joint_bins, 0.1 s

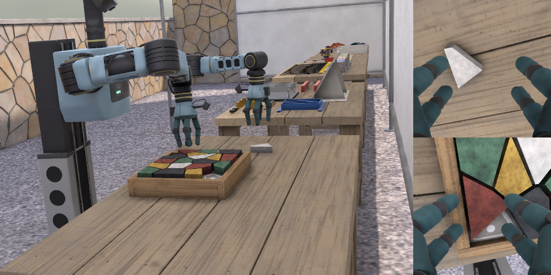R joints 100 14 -105 114 -89 86 21, 343 -24 95, 7 -20 -98, -21 -96 18, 45, tips 19 -31 131, 19 30 131, -19 30 131, -19 -30 131. L joints 79 40 -76 76 80 -95 -79, 562 238 113, -1 0 -100, 41 91 -1, 67, tips 19 42 131, 19 -42 131, -19 -42 131, -19 42 131. Torso joints 683. Base. Camera 694 -1665 464, -17 96 -21, 98 16 -7

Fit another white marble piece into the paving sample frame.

127 124 130 117 129 128 114 169 128 126 128 128 129 128 128 130 128 128 126 128 128 128 128 128 128 128 128 155 128 128 128 128 128 128 128 128 128 128 128 128 128 128 128 128
